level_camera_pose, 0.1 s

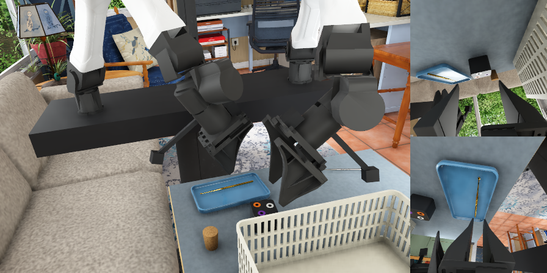R 17 362 561, 52 85 12, -28 4 96, 18. L 104 346 455, -75 66 -10, 3 -12 -99, 75. Camera 1163, -4 46 89, 100 8 0
R504590390552585512472504596018 L526586364425566490503488401075

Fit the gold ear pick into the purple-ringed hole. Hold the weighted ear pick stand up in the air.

hold
